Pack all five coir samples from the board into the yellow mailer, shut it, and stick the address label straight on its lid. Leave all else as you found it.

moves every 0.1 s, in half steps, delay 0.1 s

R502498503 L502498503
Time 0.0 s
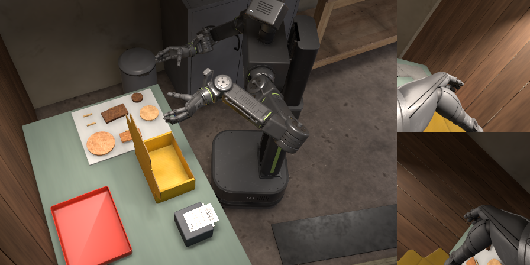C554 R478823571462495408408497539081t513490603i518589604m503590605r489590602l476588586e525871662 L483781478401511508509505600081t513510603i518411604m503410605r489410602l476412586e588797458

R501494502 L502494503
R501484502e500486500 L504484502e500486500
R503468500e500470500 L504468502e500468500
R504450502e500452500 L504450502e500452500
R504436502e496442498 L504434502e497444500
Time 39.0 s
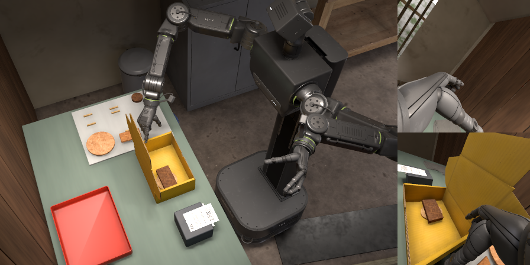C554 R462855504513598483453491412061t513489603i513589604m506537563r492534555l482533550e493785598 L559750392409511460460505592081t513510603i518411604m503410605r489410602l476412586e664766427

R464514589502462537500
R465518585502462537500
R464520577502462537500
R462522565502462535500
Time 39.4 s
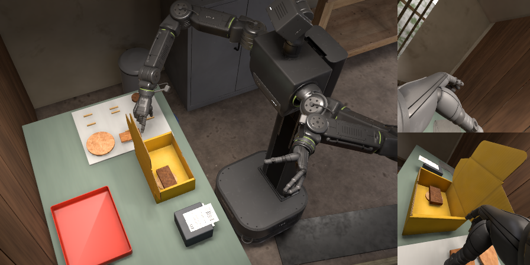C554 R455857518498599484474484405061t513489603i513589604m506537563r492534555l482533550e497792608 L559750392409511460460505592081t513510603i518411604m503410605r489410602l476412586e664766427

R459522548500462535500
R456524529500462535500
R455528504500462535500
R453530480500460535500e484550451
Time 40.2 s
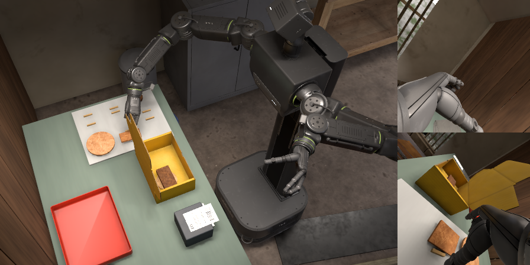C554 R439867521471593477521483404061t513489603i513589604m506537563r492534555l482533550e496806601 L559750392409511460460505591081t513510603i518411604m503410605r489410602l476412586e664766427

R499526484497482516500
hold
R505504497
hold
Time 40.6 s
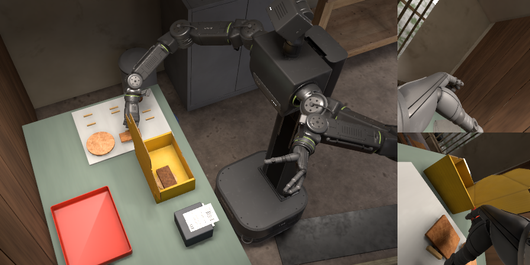C554 R438871518466590472532483407061t513489603i513589604m506537563r492534555l482533550e496810598 L559750392409511460460505591081t513510603i518411604m503410605r489410602l476412586e664766427

hold
hold
hold
hold
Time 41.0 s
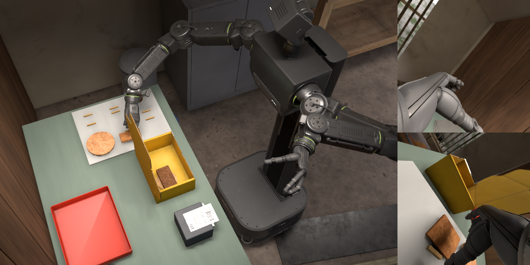C554 R438871518466590472532483407061t513489603i513589604m506537563r492534555l482533550e496810598 L559750392409511460460505591081t513510603i518411604m503410605r489410602l476412586e664766427

hold
hold
hold
hold
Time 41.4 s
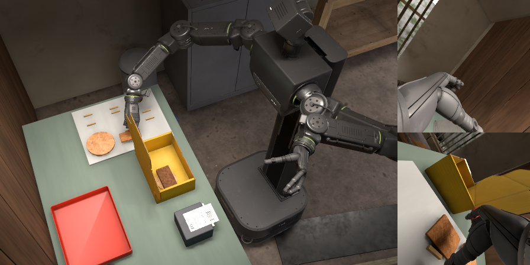C554 R438871518466590472532483407061t513489603i513589604m506537563r492534555l482533550e496810598 L559750392409511460460505591081t513510603i518411604m503410605r489410602l476412586e664766427

hold
hold
hold
hold
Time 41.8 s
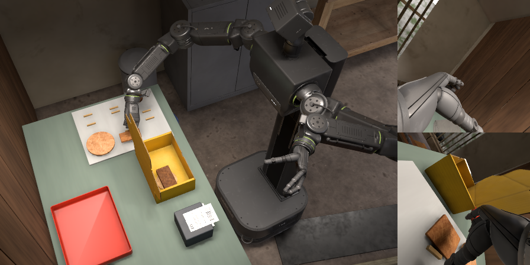C554 R438871518466590472532483407061t513489603i513589604m506537563r492534555l482533550e496810598 L559750392409511460460505591081t513510603i518411604m503410605r489410602l476412586e664766427

hold
hold
hold
hold
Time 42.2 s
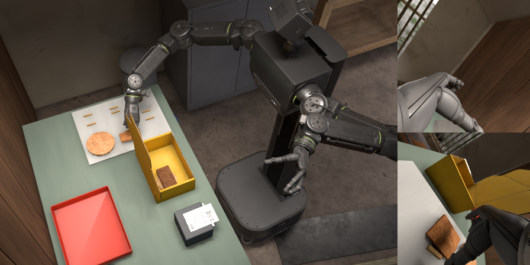C554 R438871518466590472532483407061t513489603i513589604m506537563r492534555l482533550e496810598 L559750392409511460460505591081t513510603i518411604m503410605r489410602l476412586e664766427

hold
hold
hold
hold
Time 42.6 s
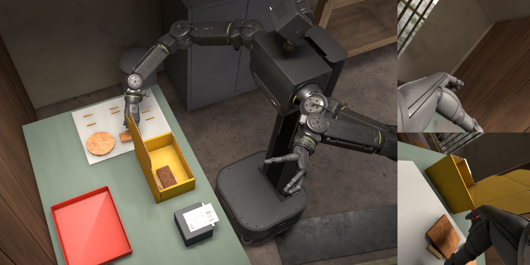C554 R438871518466590472532483407061t513489603i513589604m506537563r492534555l482533550e496810598 L559750392409511460460505591081t513510603i518411604m503410605r489410602l476412586e664766427

hold
hold
hold
hold
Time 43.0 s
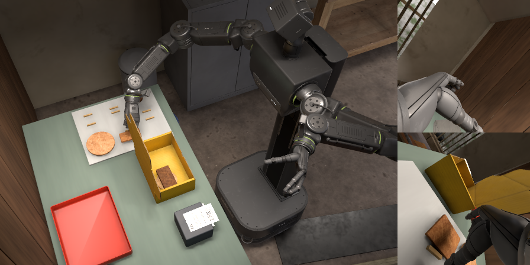C554 R438871518466590472532483407061t513489603i513589604m506537563r492534555l482533550e496810598 L559750392409511460460505591081t513510603i518411604m503410605r489410602l476412586e664766427

hold
hold
hold
R503518496t500510502i500496502
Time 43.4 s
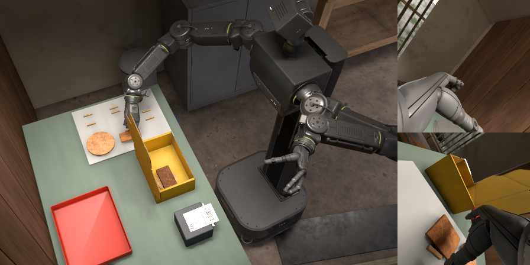C554 R438871518466590472532483407061t513489603i513589604m506537563r492534555l482533550e496810598 L559750392409511460460505591081t513510603i518411604m503410605r489410602l476412586e664766427

R501536496502500500500t500511502
R501550494
R501552496t500505500i500493500
R503538496t500504500
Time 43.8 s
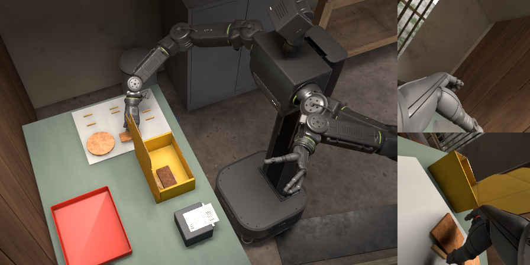C554 R437877517466590473532484407048t513500605i513585605m506537563r492534555l482533550e496814595 L559750392409511460460505591081t513510603i518411604m503410605r489410602l476412586e664766427

Rt500504500i500495500
Rt500506500i499494500
Ri500494500
Rt503506500i500494500
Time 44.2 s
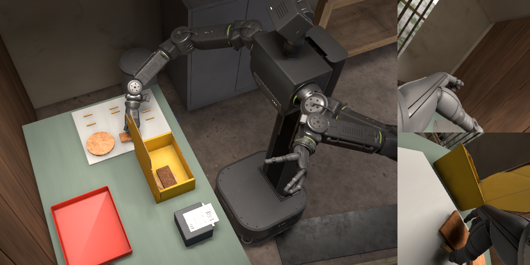C554 R437880518465590473532484407041t510503604i513576605m506537563r492534555l482533550e496815594 L559749392409511460460505592081t513510603i518411604m503410605r489410602l476412586e663766427

R505504497i500494500
Ri500494500
Rt503506501i500499500
hold
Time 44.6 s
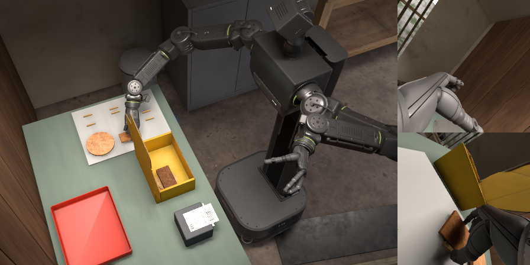C554 R437880517465590473532485407037t509505604i513571605m506537563r492534555l482533550e496815594 L559750392409511460460505592081t513510603i518411604m503410605r489410602l476412586e664766427

hold
hold
Ri500499500
hold
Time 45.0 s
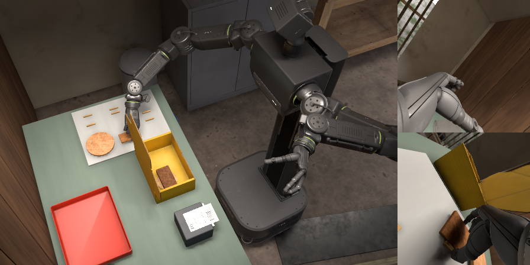C554 R437880517465590473532485407036t509506604i513573605m506537563r492534555l482533550e496815594 L559750392409511460460505592081t513510603i518411604m503410605r489410602l476412586e664766427

Rt504504500
Rt504500500
Rt504505500i500493500m500500499l500500499
Rt504511500i501487500m500500497r500500498l500500498
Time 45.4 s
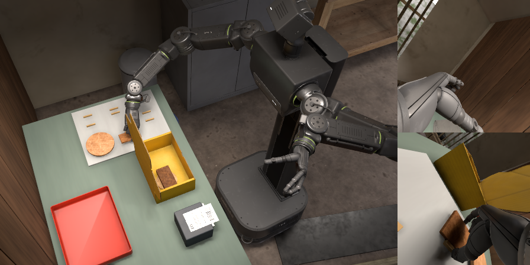C554 R437880517465590473532485407036t509506604i513573605m506537562r492534555l482533550e496815594 L559750392409511460460505592081t513510603i518411604m503410605r489410602l476412586e664766427

Rt504516500i501483499l501500498
Rm500500497r500500498l501501498
Rt505515499i501483498m500500497r500500498l501501498
R504490499r500500498
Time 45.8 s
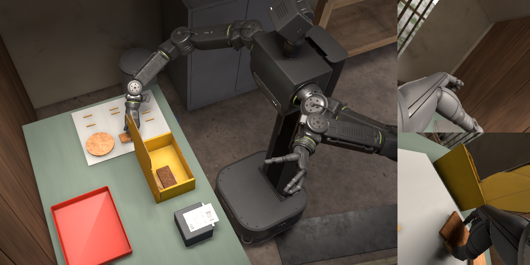C554 R437880517465590473532485407030t508510604i513569605m506537559r492534553l482533548e496815594 L559749392409511460460505592081t513510603i518411604m503410605r489410602l476412586e664766427

R504468499m500500497r500500498l500500498
R513438506t505515498r500500498l500500498e494464523
R527412519502500500500
R550406539504498503500t501512498i501485497m500500498r500500498l500500498
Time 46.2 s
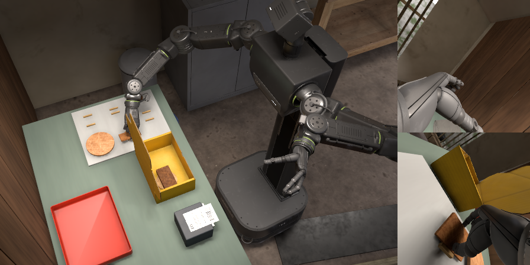C554 R438875517466590473532484407013t513522603i513559605m506537556r492534550l482533545e496810598 L559750392409511460460505591081t513510603i518411604m503410605r489410602l476412586e664766427

R574414553506498503500t500506499i501491498r500501498l500501498
R567440546m500501499l500501499
R548466529t500504500i500496500r500501499
Rt500497503i499504503m500500509r500499507l500499507
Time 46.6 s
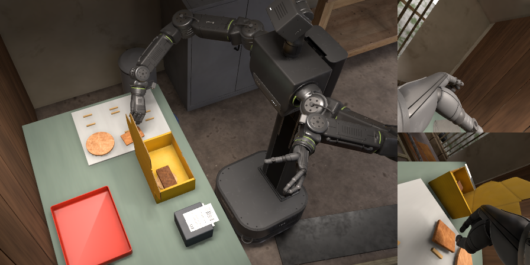C554 R446863525464590475533487407001t513530602i514548602m506537554r492535548l482534543e499802611 L559749392409511460460505591081t513510603i518411604m503410605r489410602l476412586e664766427

Rt499498503i499504503
Rt500500502i500501502
Rt500505500i500497500
Rt500506500i501495500
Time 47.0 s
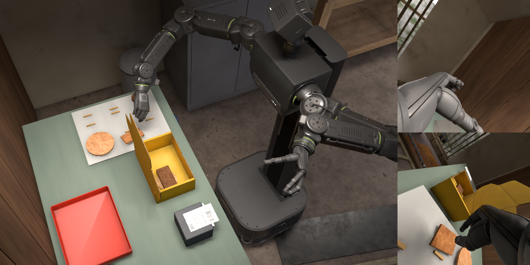C554 R448862525465590475533487407002t513529605i513551606m506537563r492533555l482533550e500802612 L559750392409511460460505592081t513510603i518411604m503410605r489410602l476412586e664766427

Rt500506500i501495500 B500500500
Rt500502500i500499501
Rt499487502i499516502m499501508r500500504l501499500
Rt498467501i500541497m498519528r499505521l501499512
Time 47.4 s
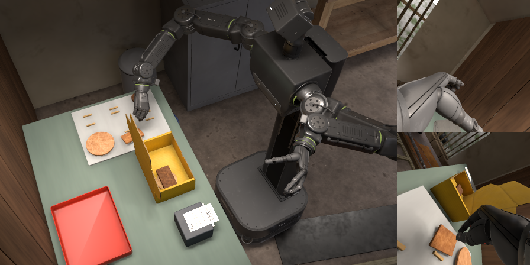C554 R448862525465590475534487407000t513534605i514548606m506537563r492533556l482533550e499802611 L559749392409511459460505591081t513510603i518411604m503410605r489410602l476412586e664766426

Rt499449492i503554487m498552532r497537540l498514532
Rt499452486i503543484m498564519r494568530l493549533
Rt501466484i504522489m500554499r499566510l490569508
Ri502510493r502542492l493554489
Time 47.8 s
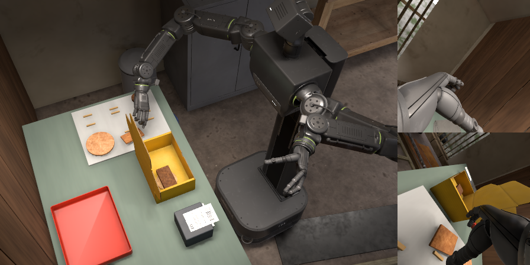C554 R448861525465590475533487407081t511480598i516603595m503593598r487583598l478563589e500802611 L559749392409511460460505591081t513510603i518411604m503410605r489410602l476412586e664766427

Rt501493494l499524485 L505504495
Rr501507495l501507493
R499494504504502503500t500504504i500493506m500495505r500496504l503498502
R490486512509506508500t500510508i500488509m500489509r500489508l502494506
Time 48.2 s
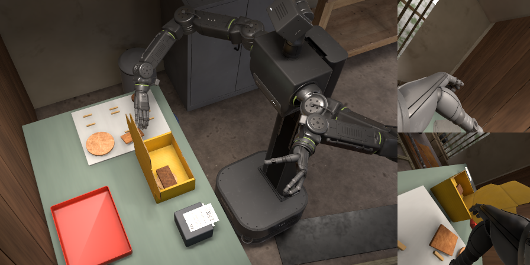C554 R448862525465590475533487407081t513469590i517609591m503610591r490610589l474603573e500802612 L559750392409511460460505591081t513510603i518411604m503410605r489410602l476412586e663766427

R478474521516510513500t500511508i500493505m500489508l501496504
R466464531525516519500i500494504m500494504l501497503
R457458535527524519500t501500500i500497501m500500499
R456458531524534512500t500499499i500494503m500499500l500498502
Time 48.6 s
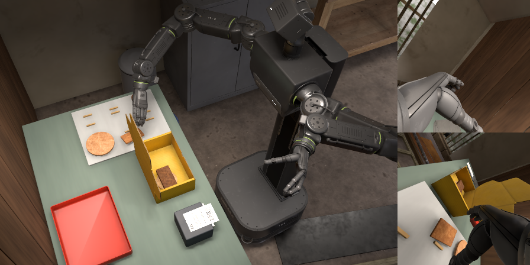C554 R444858529457589485529498404081t513480599i517599599m504599600r490599597l476597578e500797612 L559750392409511460460505591081t513510603i518411604m503410605r489410602l476412586e663766427

R458462521516542503500t500497498i501500500m500499501l500499501
R466470510508544491500t499502501m500501500
R474480499501546484500t500505502i500499500m500499500
R481488491496544479500t500501501i500501500m500499501e485488471
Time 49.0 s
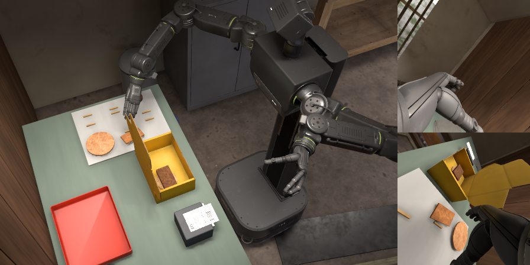C554 R437853533456590502508506400081t513480598i518597599m504599600r490598597l476596580e498792610 L559750392409511460460505591081t513510603i518411604m503410605r489410602l476412586e663766427

R486496485494544477500t500502501i500499501m500499501e482488466
R491500482490542474500t500499500i500501500e482494464
R496506479488542474500e487502469
R500508478488542474500i500501499
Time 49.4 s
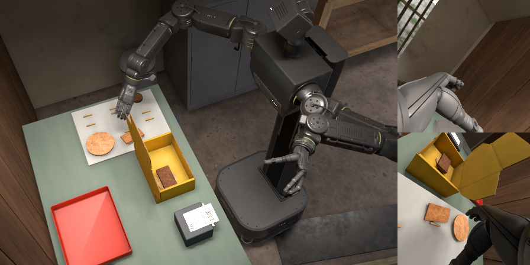C554 R434852531469595508485503401081t513481599i518597600m504598600r490598597l476596580e496791606 L559750392409511460460505591081t513510603i518411604m503410605r489410602l476412586e663766426

R502514478486540475500
R504518476486540475500
R504522476484540475500
R506524475484542475500
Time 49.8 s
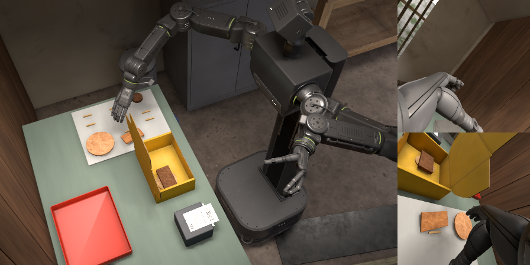C554 R434855528485599506463500407081t513481599i518598599m504598600r490598597l476596580e494792602 L559750392409511460460505591081t513510603i518411604m503410605r489410602l476412586e663766427

R509528473484542477500
R510532475483542479500
R515536474483542479500
R515540474481542478500
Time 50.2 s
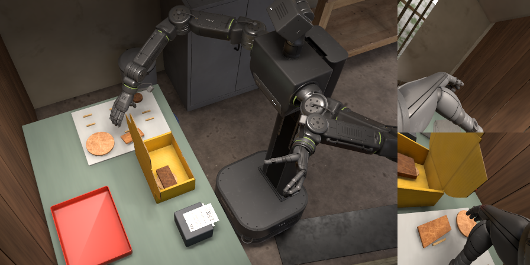C554 R435859524499600499443499418081t513481599i518598599m504598600r490598597l476596580e493794599 L559750392409511460460505591081t513510603i518411604m503410605r489410602l476412586e663766427

R517542473481542480500e494520479
R519548471479540482500e496524479
R519546471480538484500e496522479
R518542477482532487500e497524483
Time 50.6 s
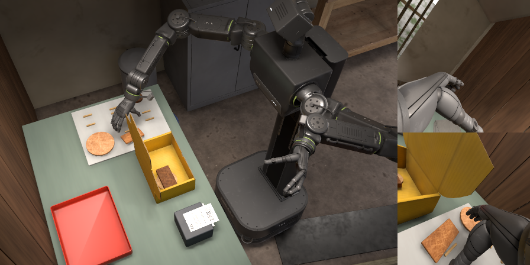C554 R438866519508599488426498433081t513481599i518598599m504598600r490598597l476596580e493797597 L559750392409511460460505591081t513510603i518411604m503410605r489410602l476412586e663766427

R515532482487524492500
R512520490491514494500
R509506493
hold
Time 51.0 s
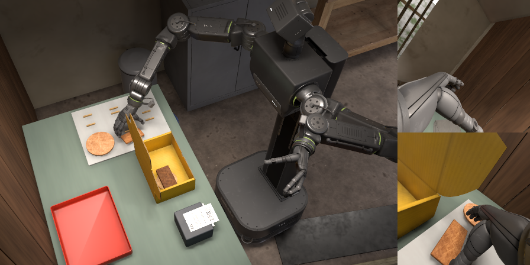C554 R439871517512597480418498443081t513481599i518598599m504598600r490598597l476596580e493799596 L559750392409511460460505591081t513510603i518411604m503410605r489410602l476412586e663766426

hold
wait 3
R507500497
R505500493
R506500491
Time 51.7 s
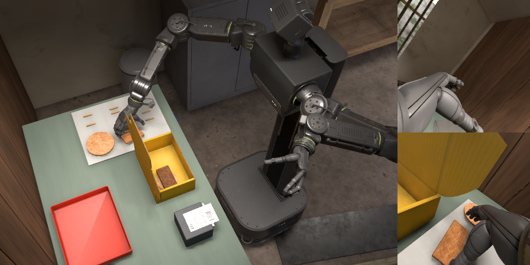C554 R439871516512597479418498443081t513481599i518598599m504598600r490598597l476596580e493799596 L559750392409511460460505591081t513510603i518411604m503410605r489410602l476412586e663766426

hold
hold
hold
R507518497
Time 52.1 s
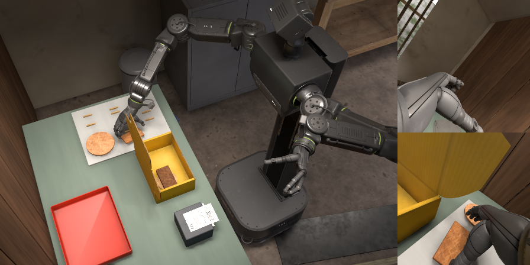C554 R439872515512597479418498443081t513481599i518598599m504598600r490598597l476596580e492799595 L559750392409511460460505591081t513510603i518411604m503410605r489410602l476412586e663766426

R507538497
R507554495
R507556495
R507542497502502502500
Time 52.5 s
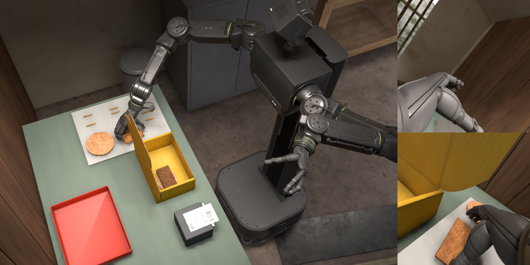C554 R439878515512597479418498443081t513481599i518598599m504598600r490598597l476596580e492803593 L559750392409511460460505591081t513510603i518411604m503410605r489410602l476412586e663766426

hold
hold
hold
hold
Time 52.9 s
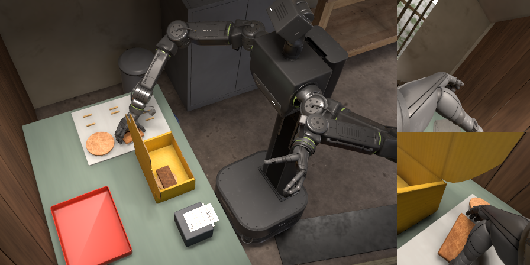C554 R439881515511597480417498444081t513481599i518598599m504598600r490598597l476596580e492804592 L559750392409511460460505591081t513510603i518411604m503410605r489410602l476412586e663766426

hold
Rt500506503i500496503m500495503r500496503l500496503
hold
Ri500494503m500495503r500496503l500496503
Rt500506503i500493504m500495503r500495503l500495503
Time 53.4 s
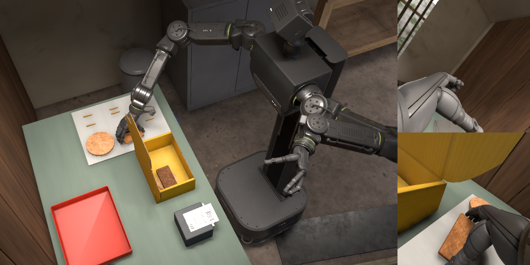C554 R439881515511597480417498444081t513486601i518594602m504594603r490595600l476592583e492804592 L559750392409511460460505591081t513510603i518411604m503410605r489410602l476412586e663766426

Rt500506503i500494503m500495502r500494502l500496503
Rt500501501i500497502m500494501r500494501l500496503
Ri500500499m500495500r500495501
Rm500495500r500494500l500497502
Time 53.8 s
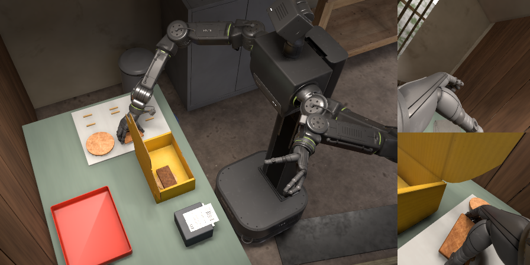C554 R439881515511597480417498444081t513486602i518591604m504587605r490588602l476587586e492804592 L559750392409511460460505591081t513510603i518411604m503410605r489410602l476412586e663766426

Rt500508502i500497501m500501500l500496502
Rt500513504i500494502m500500501r500499500
Rt500519505i500493503m500499501r500498501
Rm500497500r500497501
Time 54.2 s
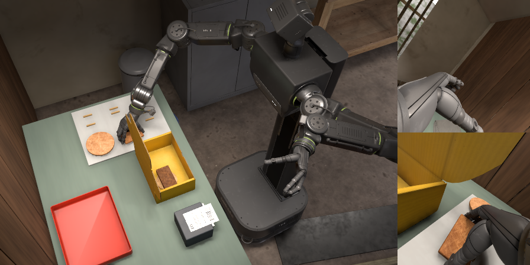C554 R439881515511597480417498444081t513488603i518589604m503587606r490586602l476583588e492804592 L559750392409511460460505591081t513510603i518411604m503410605r489410602l476412586e663766426

hold
Rt499515503i499493502m500497500
hold
hold
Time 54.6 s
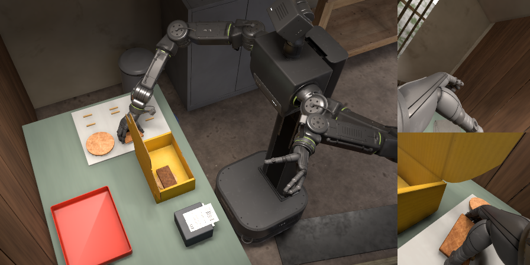C554 R439881515511597480417498444081t513490603i517589604m503586605r490585602l476583588e492804592 L559750392409511460460505591081t513510603i518411604m503410605r489410602l476412586e663766426

hold
R507478509508500499500
R508452522519500497500e497460508
R516420535529502497500
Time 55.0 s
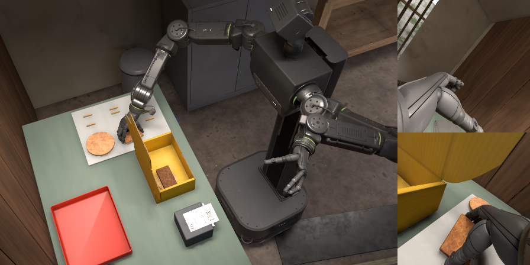C554 R439879516511598483417500444081t513491604i517588604m503586605r490585602l476583588e492802593 L559750392409511460460505591081t513510603i518411604m503410605r489410602l476412586e663766426

R533400542536502494500
R560396539536502490500
R584402521529500487500t499512503i501493502m500497501r500496501
R589420477519498485500
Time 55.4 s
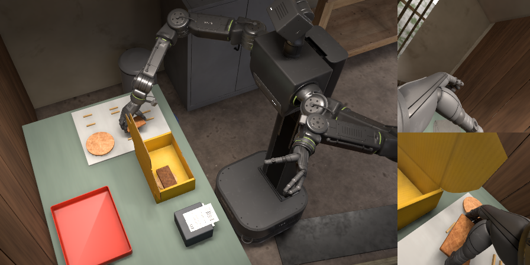C554 R446864523515599500417513446081t512491604i518588604m503586606r490585602l476583588e493791598 L559750392409511460460505591081t513510603i518411604m503410605r489410602l476412586e663766427

R585438432509498485500e488468461
R577452396503498484500i500495502r500497501e481474432
R572462377498498486500
R565470369494498489500
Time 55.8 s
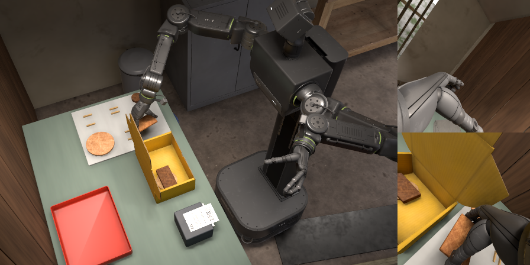C554 R458855510523597504419521446081t512491604i518589604m503585606r490585603l476583588e491786591 L559750392409511460460505591081t513510603i518411604m503410605r489410602l476412586e663766426

R562476367492500490500
R560484364490504496500e490502395
R558490364491508503500e495502388
R556498364494514511500e503502381
